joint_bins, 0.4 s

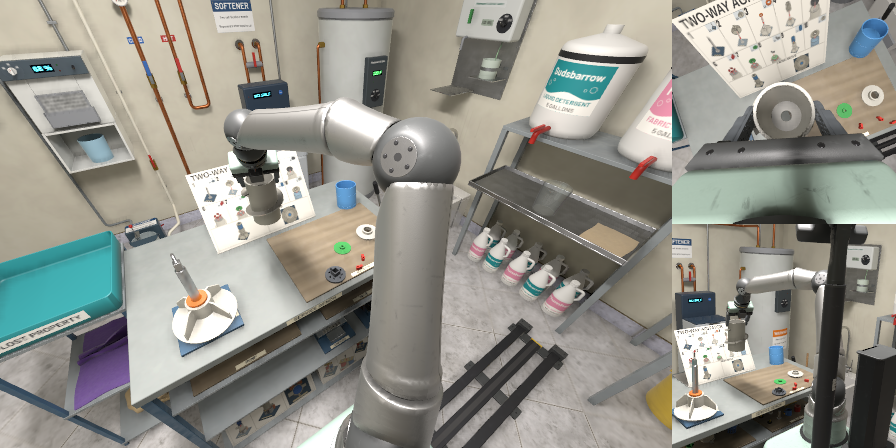R joints 49 30 66 91 -54 52 -131, 660 -61 351, 53 -17 -83, -30 -95 0, 80. Torso joints 535. Base. Camera 4 104 736, 64 -41 -65, -54 -84 0

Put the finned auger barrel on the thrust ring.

119 111 148 129 143 143 130 163 128 128 128 128
